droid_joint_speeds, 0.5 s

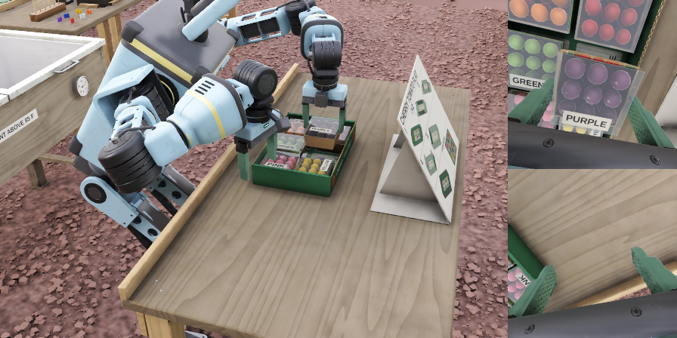R joints 145 75 -88 123 -71 106 -105, 392 -354 979, 0 0 -100, -39 -92 0, 95. L joints 140 6 -98 83 -72 87 -22, 503 -33 921, -1 0 -100, 99 -14 -1, 88. Torso joints 313. Base. Camera 644 -1392 1636, -21 82 -53, 97 22 -4

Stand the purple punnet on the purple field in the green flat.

[0.00, 0.00, 0.00, 0.00, 0.00, 0.00, 0.00, 0.14, -0.17, 0.00, -0.11, 0.06, -0.15, -0.16, 0.05, 0.22, 0.000, 0.000, 0.000, 0.000]
